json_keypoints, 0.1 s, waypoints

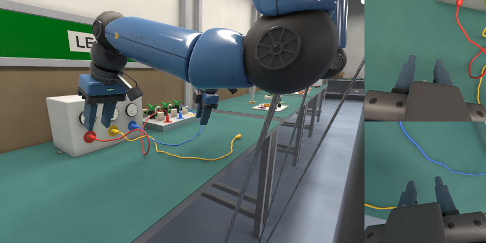R 370 -132 907, 35 -24 -91, 75 -51 42, 34. L 439 240 954, 43 3 -90, 2 -100 -3, 34. Base. Camera -31 474 1078, 61 -75 -25, -77 -63 -1
{"right": {"points": [328.0, -103.7, 1015.3, 349.8, -118.6, 895.1, 390.6, -146.1, 918.3]}, "left": {"points": [387.1, 235.8, 1062.3, 439.3, 212.4, 953.4, 438.4, 266.8, 954.9]}, "base": [0.0, 0.0, 0.000]}

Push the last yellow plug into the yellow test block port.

{"right": {"points": [319.1, -118.1, 1008.0, 336.2, -140.0, 888.1, 379.1, -164.3, 911.0]}, "left": {"points": [387.0, 236.2, 1062.4, 439.3, 212.9, 953.5, 438.3, 267.2, 955.0]}, "base": [0.1, 0.0, 0.000]}
